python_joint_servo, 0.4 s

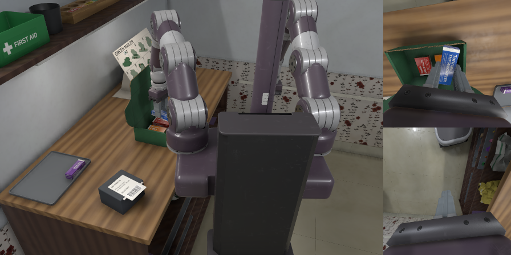R joints -8 47 -13 116 0 30 9, 457 -134 173, 0 0 -100, 1 100 0, 0. L joints 18 35 23 89 -1 33 39, 459 319 143, -1 1 -100, -83 56 1, 33. Torso joints 811. Base. Camera -746 152 908, 82 2 -57, 3 -100 -1
right.servo_j([-0.140, 0.819, -0.224, 2.025, -0.007, 0.521, 0.156])
right.gripper.move(0.000)
left.servo_j([0.312, 0.615, 0.407, 1.552, -0.018, 0.576, 0.674])
left.gripper.move(0.033)
torso.move(0.811)
base.move(0.000, 0.000, 0.000)

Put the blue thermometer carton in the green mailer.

right.servo_j([-0.140, 0.818, -0.224, 2.027, -0.006, 0.521, 0.154])
left.servo_j([0.264, 1.045, 0.228, 1.059, -0.008, 0.809, 1.002])
left.gripper.move(0.000)
